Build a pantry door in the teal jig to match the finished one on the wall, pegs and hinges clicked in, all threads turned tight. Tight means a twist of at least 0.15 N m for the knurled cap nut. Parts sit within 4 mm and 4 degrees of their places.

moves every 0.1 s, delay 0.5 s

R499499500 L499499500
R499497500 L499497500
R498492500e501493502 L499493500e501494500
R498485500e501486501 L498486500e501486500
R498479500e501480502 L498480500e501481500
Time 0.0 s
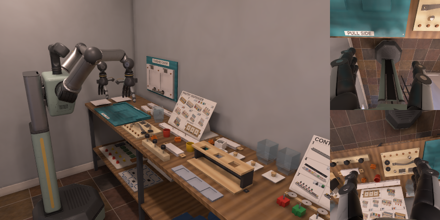C519 R442620676500600500451500587126t500425645i523574647m500574647r477574647e400541613 L378636753501600500549500413126t500576645i523426647m500426647r477426647e322548803

R499475500e500478503 L498475500e500478500
R499474500e500477503 L499474500e500478499
R499476500e500478502 L499476500e501479500
R498479500e501479502 L499479500e501480500
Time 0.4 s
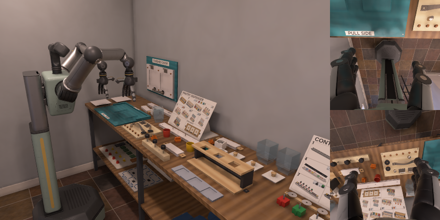C519 R442617676500600500451500587126t500425645i523574647m500574647r477574647e400538613 L378633753500600500549500413126t500576645i523426647m500426647r477426647e322545803

R498480500e501480502 L499480500e501480500
R498479500e501480502 L498480500e501480500
R499479500e502480502 L498479500e501480500
R499479500e502480502 L499479500e501480500
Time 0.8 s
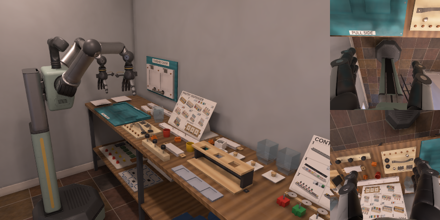C519 R442607676500600500451500587126t500425645i523574647m500574647r477574647e399531613 L378623753501600500549500413126t500576645i523426647m500426647r477426647e322538803

R498478500e501479502 L499479500e502480500
R498478500e501479502 L498479500e502480500
R498479500e501479502 L498479500e501480500
R499482500e502481502 L499481500e502481500
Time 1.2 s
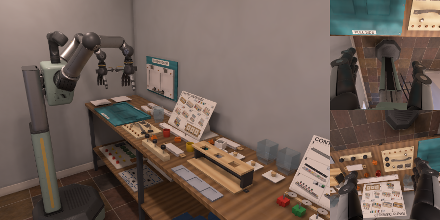C519 R442598676500600500451500587126t500425645i523574647m500574647r477574647e399521613 L378615753500600500549500413126t500576645i523426647m500426647r477426647e322529802

R499487500e504484501 L499487500e504485501
R499493500 Le503492501
hold
L498499500
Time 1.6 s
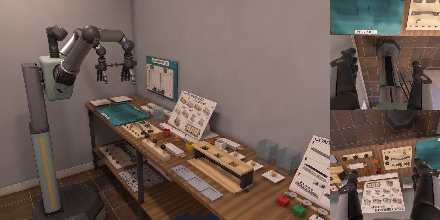C519 R442588676500600500451500587126t500425645i523574647m500574647r477574647e399510613 L378604753500600500549500413126t500576645i523426647m500426647r477426647e322517803

R498498500
hold
hold
R499499499 L499499500
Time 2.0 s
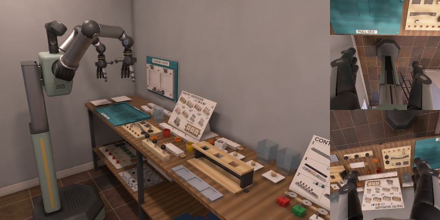C519 R442585676500600500451500587126t500425645i523574647m500574647r477574647e400506613 L378602753500600500549500413126t500576645i523426647m500426647r477426647e322513803

R500499498
R501499496501500499500
R502498493502500499500
R502498489502500499500e495500491
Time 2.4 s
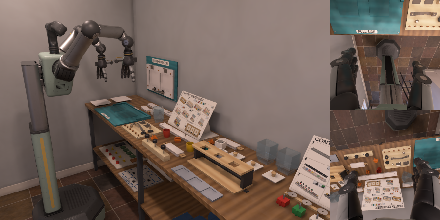C519 R442585676500600500451500587126t500425645i523574647m500574647r477574647e400506613 L378601753500600500549500413126t500576645i523426647m500426647r477426647e322513803

R503498487503500499500e493500489
R504499486504499499500e493502486
R505500484504499498500e493504483
R505501482505499498500e492506481
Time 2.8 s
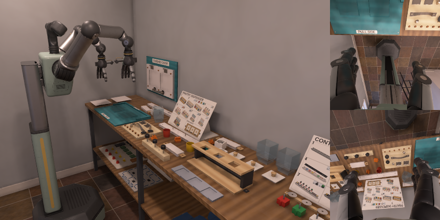C519 R443585675501600501451499587126t500425645i523574647m500574647r477574647e400506612 L378601754500600500549500413126t500576645i523426647m500426647r477426647e322513803

R505501481506499498500e491508479
R504503480506499498500e491510477
R503505481507498498500e490511476
R503507482508497498500e490514475
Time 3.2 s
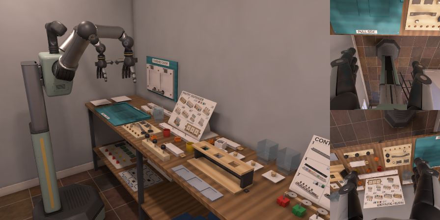C519 R445585668503600507450495587126t500425645i523574647m500574647r477574647e396508603 L378601753500600500549500413126t500576645i523426647m500426647r477426647e322513803

R502508484509497498500e490517475
R500511486510496498500e490520474
R498513490511495498500e491523474
R497515494511494498500e493526476
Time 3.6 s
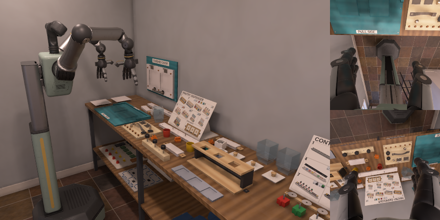C519 R448586660505599515449489585126t500425645i523574647m500574647r477574647e392511595 L378601753500600500549500413126t500576645i523426647m500426647r477426647e322513803

R496517499512493498500e495530477
R495518505513492497500e496533478
R493519510513493497500e498535481
R492518512512495499500
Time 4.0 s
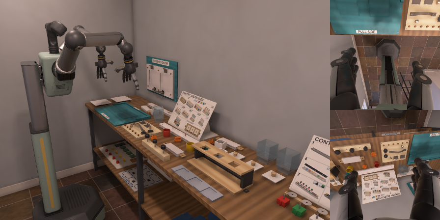C519 R449591654506595530444479580126t500425645i523574647m500574647r477574647e387519583 L378601753500600500549500413126t500576645i523426647m500426647r477426647e322513803

R491518512511498502500
R492519510509502505500e505535491
R492521510506505507500e509536495
R491521512505506509500e510533498
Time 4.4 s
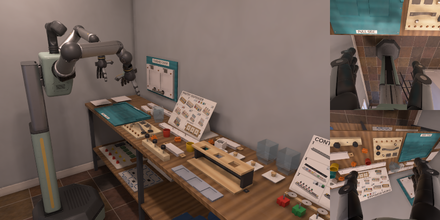C519 R448599655505588548435467568126t500425645i523574647m500574647r477574647e384532573 L378601753500600500549500413126t500576645i523426647m500426647r477426647e322513803

R490521514504505510500e512532501
R488519518503503510500e516531506
R487519522501502509500e519528508
R486517525500501509500e520524511
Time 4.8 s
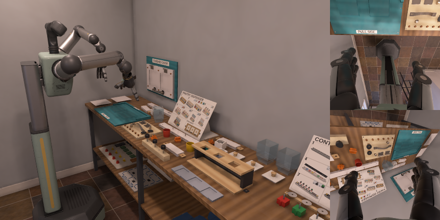C519 R445608660501579561436454561126t500425645i523574647m500574647r477574647e385547567 L378601753500600500549500413126t500576645i523426647m500426647r477426647e322513803

R484516526499500508500e521523513
R484515526498499507500e522521515
R483513526497498507500e524514518 Le502500500
R484511525496497506500e525507519
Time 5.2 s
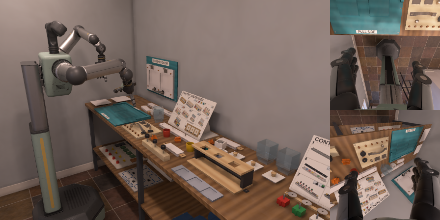C519 R441617667493576565448442563126t500425645i523574647m500574647r477574647e389560567 L378601753500600500549500413126t500576645i523426647m500426647r477426647e322513803

R483511525494496505500e527503523
R483510523492496503500e527501525
R485509519492497502500e522497523
R487509514491497501500e521493523
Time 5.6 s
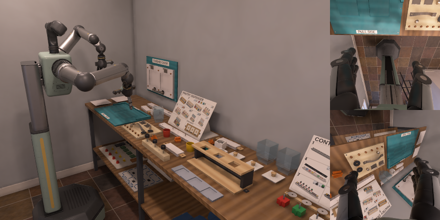C519 R434624678484576564455437563126t500425645i523574647m500574647r477574647e398569572 L378601753500600500549500413126t500576645i523426647m500426647r477426647e322513803

R489507511490497500500e521490524
R492506507490497498500e518488523
R495505504490498497500e515484522
R496505501490499497500e513481520
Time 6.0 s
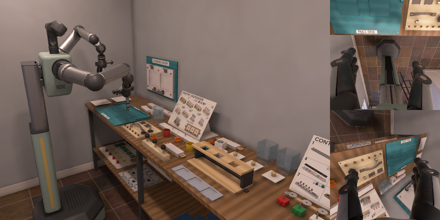C519 R428629688476580555455440567126t500425645i523574647m500574647r477574647e408571581 L378601753500600500549500413126t500576645i523426647m500426647r477426647e322513803

R499504499490499496500e511480520
R501502497489499495500e511481520
R503501494489500495500e508479519
R504500492490501494500e505477516
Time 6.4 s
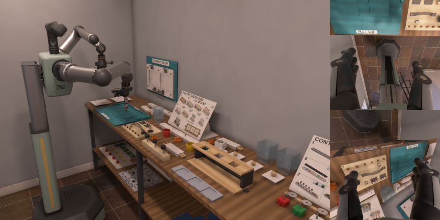C519 R424633692475588540452453574126t500425645i523574647m500574647r477574647e418565592 L378601753501600500549500413126t500576645i523426647m500426647r477426647e322513803

R506499491491501494500e504480515
R507498490491501494500e503480514
R507498489491502495500e502481512
R508497490492502495500e501482511
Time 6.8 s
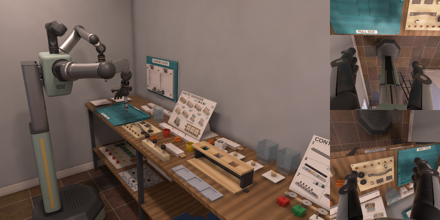C519 R425635690480594527449466579126t500425645i523574647m500574647r477574647e421559598 L378601753500600500549500413126t500576645i523426647m500426647r477426647e322513803

R508496491493501495500e501485510
R507496490494501495500e500487510
R505496491495502496500e499488507
R504496493496502496500e499489506
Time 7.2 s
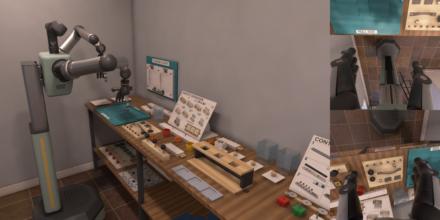C519 R429635686489598514448482583126t500425645i523574647m500574647r477574647e422550604 L378601753500600500549500413126t500576645i523426647m500426647r477426647e322513803

R504496494497501497500e499491505
R503497496497501498500
R501498498
R499499499499500499500
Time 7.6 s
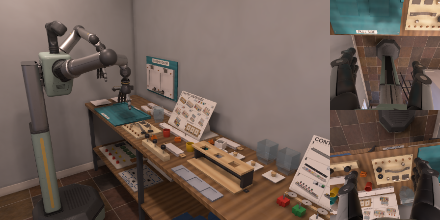C519 R433634681496600504450495586126t500425645i523574647m500574647r477574647e422542608 L378601753500600500549500413126t500576645i523426647m500426647r477426647e322513803

R499499499
hold
hold
hold
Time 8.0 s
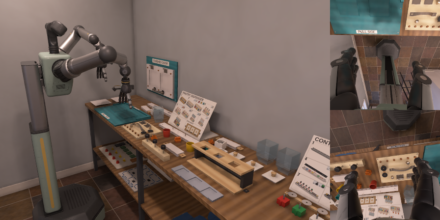C519 R435633679499600500451500587126t500425645i523574647m500574647r477574647e422539610 L378601753500600500549500413126t500576645i523426647m500426647r477426647e322513803

hold
hold
R497498501
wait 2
L499499501500499500500
Rt500503500i500496500m500496500r500496500 L501497504500493500500e498496497
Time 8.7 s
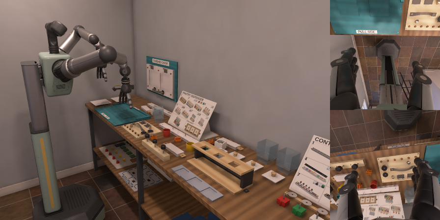C519 R435633678500600500451500587126t500425645i523574647m500574647r477574647e421539610 L378601753500600500549500413126t500576645i523426647m500426647r477426647e322513803

Rt500507500i500493500m500493500r500493500 L504496508500486500500e495492495
Rt500510500i500490500m500490500r500490500 L505494510500482500500e496494497
Rt500511500i500490500m500490500r500490500 L505494511500481500500e499499500
Rt500509500i500490500m500490500r500490500 L506495512500481500500e499498499
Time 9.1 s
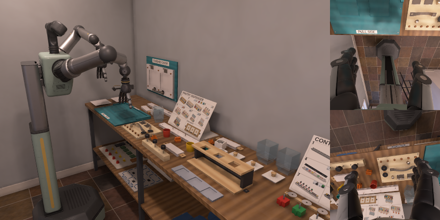C519 R434632679500600500451500587126t500425645i523574647m500574647r477574647e421539610 L378601753500600500549500413126t500576645i523426647m500426647r477426647e322513803

Rt500507500i500489500m500489500r500489500 L506495512500481500500e497493495
Rt500506499i500489499m500489499r500489499 L506494511500481500500e497494495
Rt500506499i500489499m500489499r500489499 L505494511501481500500
Rt500507500i500496500m500496500r500496500 L506494511501481500500
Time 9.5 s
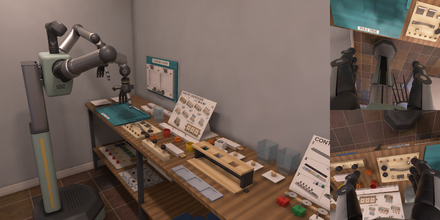C519 R434632679500600500451500587112t500434646i523563647m500563647r477563647e421539610 L381599758500600500569500428126t500576645i523426647m500426647r477426647e320511802

Rt500508499i500496500m500496500r500496500 L506494512500481500500
Rt500509499 L506495512500480500500e501499499
Rt500509501i500492500m500492500r500492500 L505495512500481500500e499493494
Rt500498500i500499500m500499500r500499500 L505494511500482499500e500494494
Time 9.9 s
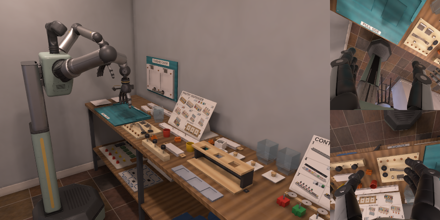C519 R434632679500600500451500587091t500442645i523550646m500550646r477550646e421539610 L384597763500600500587500451126t500576645i523426647m500426647r477426647e319509800

R498499499t500499500 L506493511501481499500e502498497
Rt500504500i500499500m500499500r500499500 L506494511500481500500e505502499
Rt500503500i500501500m500501500r500501500 L506495511500481500500e505502499
L506495512500481500500
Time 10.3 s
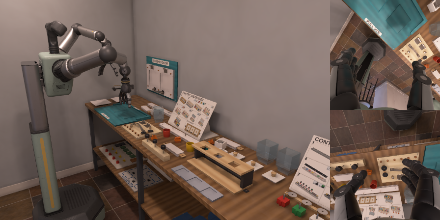C519 R435632679500600500451500587078t500450645i523546646m500546646r477546646e421539610 L387595768500600500597500478126t500576645i523426647m500426647r477426647e319508800

L506494511500481500500e504498495
L505494511500481500500e503494492
L505494511501481500500e504496494
L505494511501481500500e506501497
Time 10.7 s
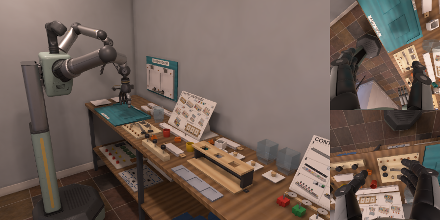C519 R434632678500600500451500587077t500451645i523545646m500545646r477545646e421539610 L390593772500600500600500503126t500576645i523426647m500426647r477426647e319508799

L506494512500481500500e506503498
L507494512500481500500e507502498
L506495512500480500500e506498495
L505495511500481500500e505496492
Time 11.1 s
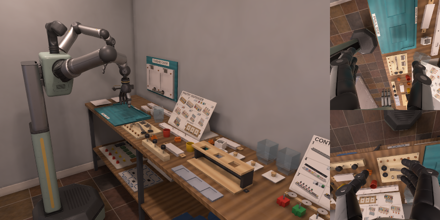C519 R434632679500600500451500587076t500452645i523546646m500546646r477546646e421539610 L394590778500600500594500535126t500576645i523426647m500426647r477426647e320506797

L505494511500481500500e506498493
L506493511501481499500
L506494512501481500500
L506495512500481500500
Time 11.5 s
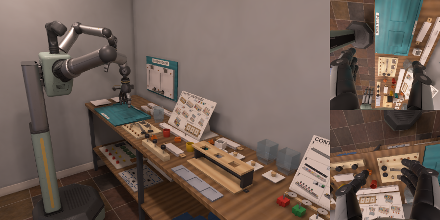C519 R435632679500600500451500587076t500452645i523546646m500546646r477546646e421539610 L397588783500600500580500561126t500576645i523426647m500426647r477426647e322506796

L506495511500481500500e507498492
L506495511500481500500e507497490
L505493511500481500500
L505494511500482500500
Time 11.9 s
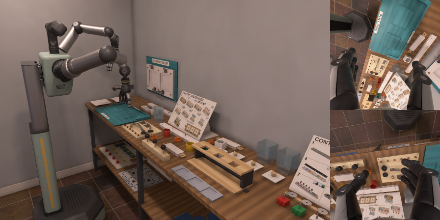C519 R434632678500600500451500587076t500452645i523546646m500546646r477546646e421539609 L400585788500600500559500581126t500576645i523426647m500426647r477426647e324506794

L504495510501484500500e509501494
L502498506500490500500e506500495
hold
hold
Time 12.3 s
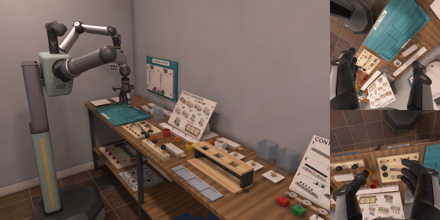C519 R434632678500600500451500587076t500452645i523546646m500546646r477546646e421539610 L404583793500600500533500594126t500576645i523426647m500426647r477426647e326506792

L498499500
hold
B504499504
B511497512
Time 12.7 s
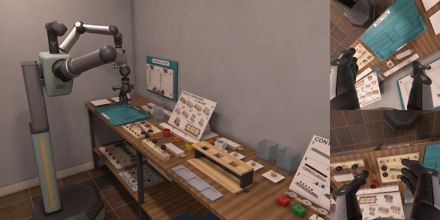C519 R435632679500600500451500587076t500452645i523546646m500546646r477546646e421539609 L405582796500600500518500598126t500576645i523426647m500426647r477426647e328506790

B519495521
L502502502500500500500 B527494529
B534493536
B539491543
L498499501 B544490548
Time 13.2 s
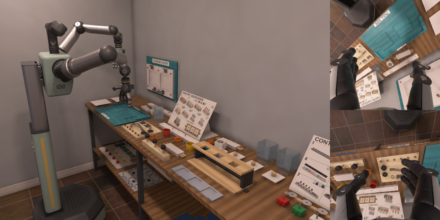C519 R435632680500600500450500587076t500452645i523546646m500546646r477546646e422539610 L405582796500600500518500598126t500576645i523426647m500426647r477426647e328506791

B548490553
B552490557
B553490558
B554489559
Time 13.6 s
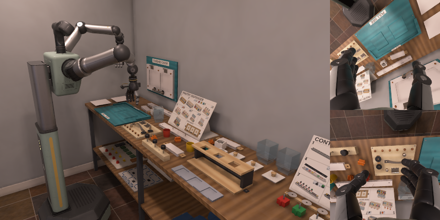C519 R450633700500600500440500580076t500452645i523546646m500546646r477546646e445539630 L407582812500600500506500600126t500576645i523426647m500426647r477426647e331506798

B553489559
B551489556
B549490553
B545491549
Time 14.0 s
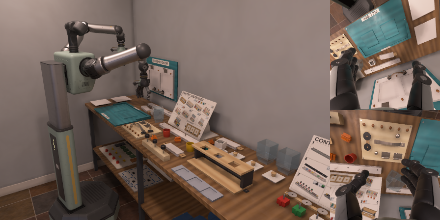C519 R466632732500600500428500569076t500452645i523546646m500546646r477546646e473539662 L405582836500600500490500599126t500576645i523426647m500426647r477426647e332506809

B539492543
B533493537
B526494530
B519495522
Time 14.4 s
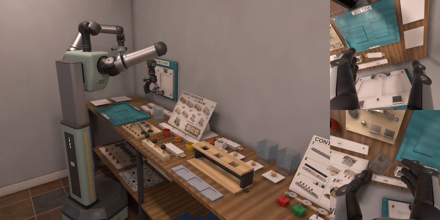C519 R478632767500600500417500556076t500452645i523546646m500546646r477546646e497539700 L399582859500600500473500596126t500576645i523426647m500426647r477426647e332506820

B512497513
hold
hold
hold
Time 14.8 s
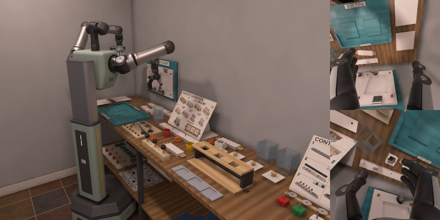C519 R481632792500600499411500546076t500452645i523546646m500546646r477546646e508539727 L393582875500600500462500592126t500576645i523426647m500426647r477426647e330506827

hold
hold
R500501502500499500500
R502507505500494500500 L499500500
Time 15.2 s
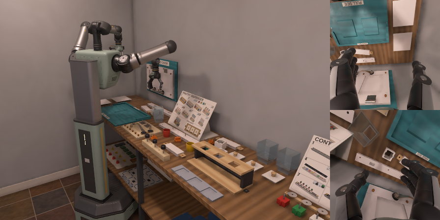C519 R482632797500600500410500544076t500452645i523546646m500546646r477546646e510539733 L392582877500600500460500591126t500576645i523426647m500426647r477426647e330505829

R504513508500488500500
R505517511500484500500
R505519513501483500500
R506521513501482500500
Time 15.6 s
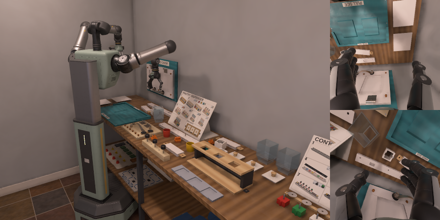C519 R481632797500600500410500544076t500452645i523546646m500546646r477546646e510539733 L391582877500600500460500591126t500576645i523426647m500426647r477426647e330506829

R506521513500482500500
R506520514500482500500
R506520514501482500500
R506520514501482500500e498514516
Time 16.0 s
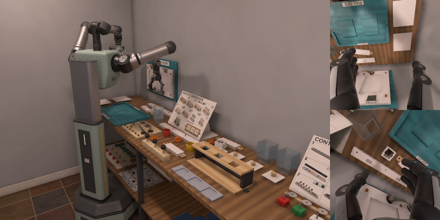C519 R484639801500600499403500526076t500452645i523546646m500546646r477546646e510541736 L391582877500600500460500591126t500576645i523426647m500426647r477426647e330506829

R506520513501482499500e498515516
R506520513501482499500
R506521513501481500500e496515517
R506521514500481500500e497517515
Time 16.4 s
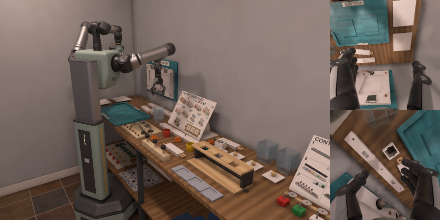C519 R487649808500600500400500495076t500452645i523546646m500546646r477546646e509545745 L391582877500600500460500591126t500576645i523426647m500426647r477426647e330506829

R506520514500482500500e495516517
R506518512501484500500
R504514510501487500500
R502508505500492500500
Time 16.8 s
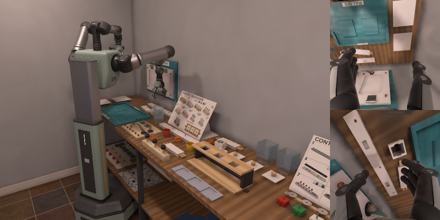C519 R491659814500600500405500468076t500452645i523546646m500546646r477546646e508551751 L391582877500600500460500591126t500576645i523426647m500426647r477426647e330506829

hold
hold
hold
R502500504
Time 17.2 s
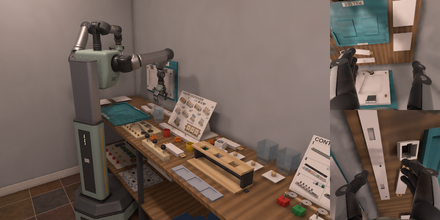C519 R493666820500600500415500448076t500452645i523546646m500546646r477546646e506556756 L391582877500600500460500591126t500576645i523426647m500426647r477426647e330506829

R504501510
R497505516500501500500
R490510518500502500500
R490515513
